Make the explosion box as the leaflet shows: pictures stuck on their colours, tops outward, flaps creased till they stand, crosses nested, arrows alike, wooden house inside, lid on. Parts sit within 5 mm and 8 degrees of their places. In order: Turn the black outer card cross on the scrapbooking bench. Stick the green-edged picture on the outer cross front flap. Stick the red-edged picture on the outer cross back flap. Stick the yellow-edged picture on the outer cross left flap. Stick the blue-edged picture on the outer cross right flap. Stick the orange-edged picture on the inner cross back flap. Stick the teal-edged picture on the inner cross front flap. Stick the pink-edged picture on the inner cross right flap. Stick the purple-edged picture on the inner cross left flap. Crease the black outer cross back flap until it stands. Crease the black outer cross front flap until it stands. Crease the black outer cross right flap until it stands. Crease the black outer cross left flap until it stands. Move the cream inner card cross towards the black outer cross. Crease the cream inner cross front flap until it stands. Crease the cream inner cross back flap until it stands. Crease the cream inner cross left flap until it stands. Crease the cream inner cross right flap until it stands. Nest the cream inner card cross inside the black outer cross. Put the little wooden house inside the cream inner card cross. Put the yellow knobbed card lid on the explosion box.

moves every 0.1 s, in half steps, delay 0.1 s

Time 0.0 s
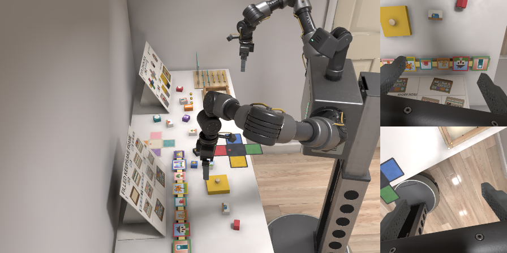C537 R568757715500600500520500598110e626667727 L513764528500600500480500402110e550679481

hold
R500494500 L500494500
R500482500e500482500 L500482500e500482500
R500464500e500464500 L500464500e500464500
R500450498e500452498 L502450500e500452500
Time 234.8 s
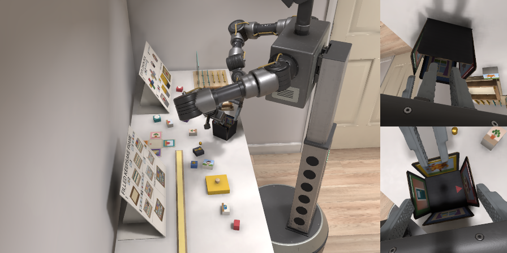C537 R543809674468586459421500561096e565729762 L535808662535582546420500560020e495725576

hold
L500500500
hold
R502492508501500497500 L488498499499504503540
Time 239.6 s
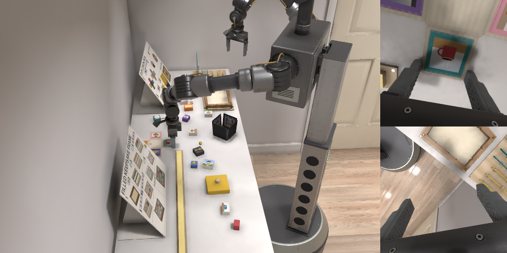C537 R562760757500600499420501560096e606669793 L473835652500600500497500600066e493725610

L500460500e493466490
L500428500e489444483
L508410498500504500500e489432479
L534400500500518500500e491426473
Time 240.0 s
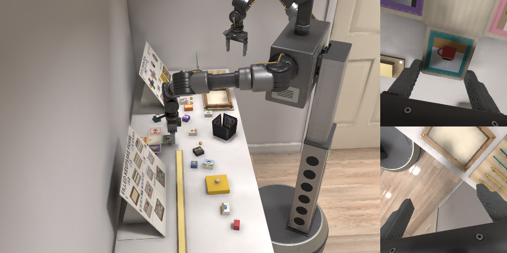C537 R562760757501600499420501560096e607670793 L473825652500600500497500600066e491719608

L564410501499534498500e494426476
L592434504499550498500
L607460503499558498500
L607476503499558498500
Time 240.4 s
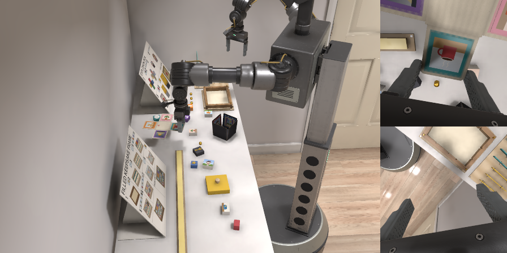C537 R562760757501600499420501560096e607669793 L487808653500600500524500597066e490704603

L592482504499550498500
L569488503500538500500
L547492503500526500500
L523496501500514500500
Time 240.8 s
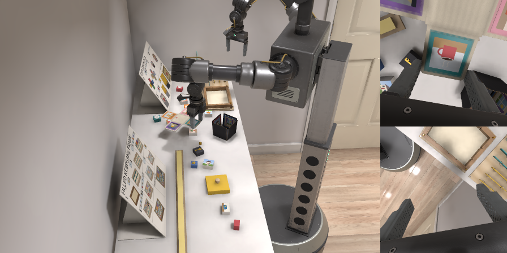C537 R562760757501600499420501560096e607669793 L505805653500600500554500584066e491701605

hold
hold
hold
B497500501
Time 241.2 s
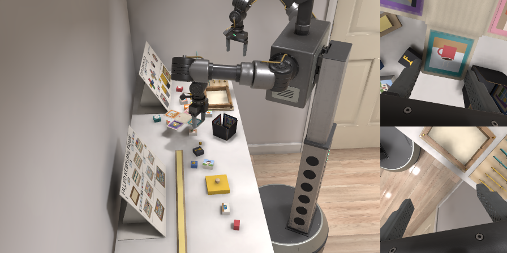C537 R562760757501600499420501560096e606669793 L506805653500600500557500582066e491700606

B487500505
B474500509
B461500508
B451500508
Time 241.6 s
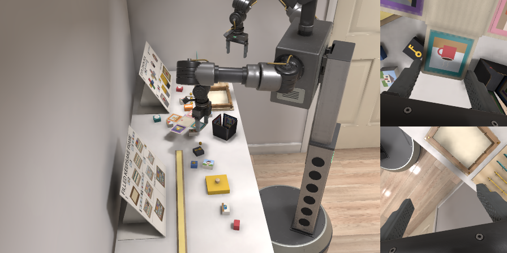C537 R563760751501600499418501557096e607669790 L512805646501600500554500584066e497700598

B443501513
B439501515
L501500502 B439501518
B444501519
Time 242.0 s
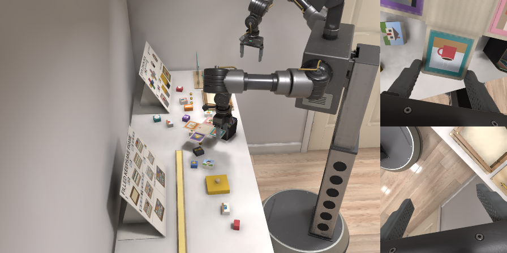C537 R580760738501600500415501553096e621669779 L534805631500600500550500587066e522700582

B451501518
B461501515
L495502504499500498500 B472501511
B486501506
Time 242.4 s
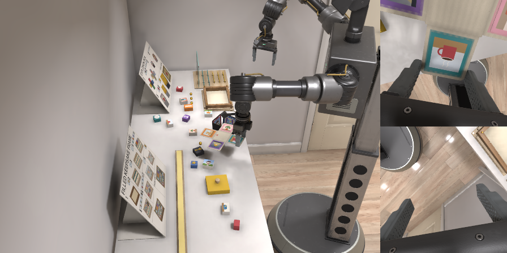C537 R597759725500600500412500548096e634669769 L556804615500600500545500589066e545700567

hold
L494504502
hold
hold
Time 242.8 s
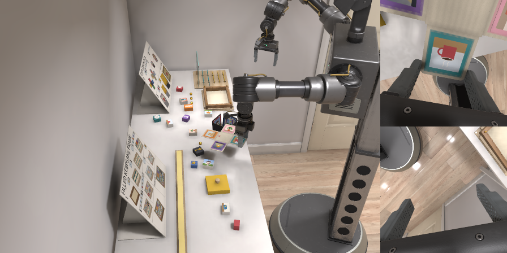C537 R598760725501600500412501548096e636669767 L558805615500600500545500589066e549700565

hold
hold
hold
hold
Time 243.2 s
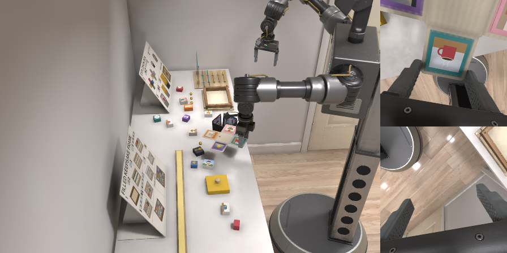C537 R598759724500600500412501548096e636669767 L558805614500600500544500590066e549700564

L504516494 B500500500
L509526489
L509520489
L505508496
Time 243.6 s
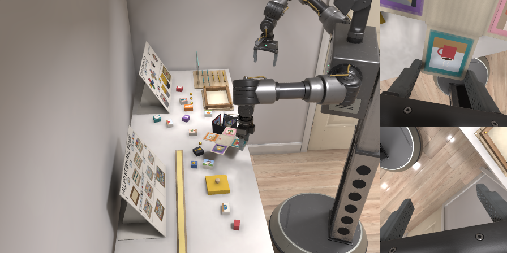C537 R597760724501600500412501548096e635669767 L559808612501600500544500590066e549703564

hold
L498500501500498500500
hold
hold
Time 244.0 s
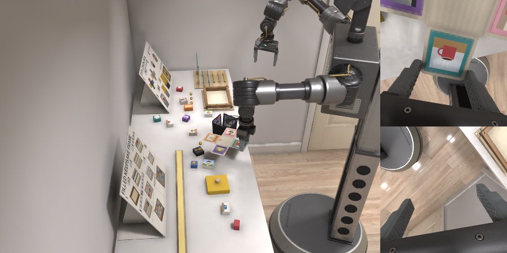C537 R597760725501600500412501548096e636669767 L559809612501600500544500590066e549704564

L522508490
L542520480
L552536474
L550548474
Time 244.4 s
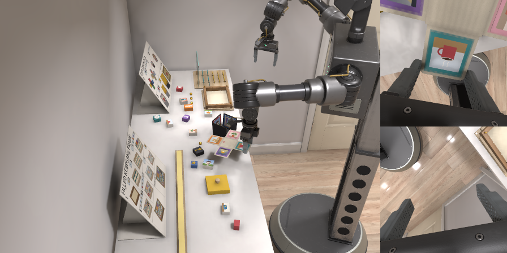C537 R597760725501600500412501548096e636669767 L564811610500600500544500590066e549705563

L534558482
L515562493e507566496
L504564499e509568495
L502564499
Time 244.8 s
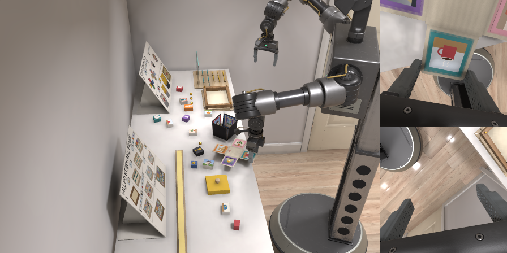C537 R597760724501600500412501548096e636669767 L570823607501600500544500590066e550717561

L500556500
L500544500
L500526500
L500510500501500502511
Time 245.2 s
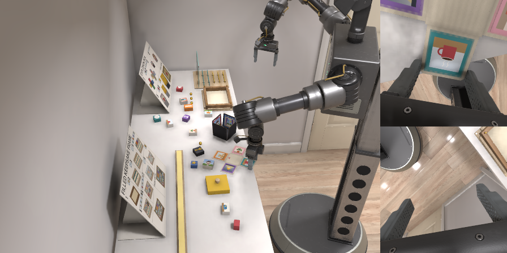C537 R597760724501600500412501548096e636669767 L570834607501600500544500590066e552727561

hold
hold
hold
hold
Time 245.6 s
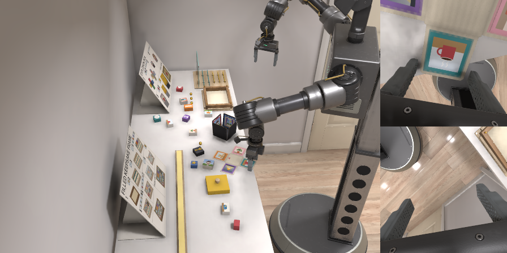C537 R597760725501600499412501548096e636670767 L570835607500600500544500590077e552728562

hold
R490512478498500501460 L499478498
R481526456494500502460 L499452498
R467542429491498505460 L494420502
R460552412488498508460 L489402504
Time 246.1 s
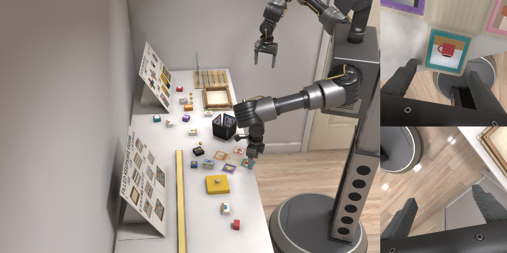C537 R596762720500600498412501548077e632671766 L570830607500600500544500590077e551725561

R455560397485498507460e426546455 L470406517e491418503
R450564390485498507460e423550448 L451426525
R448570384484498510467e426558443 L448452526
R446570385484500510500 L460474520
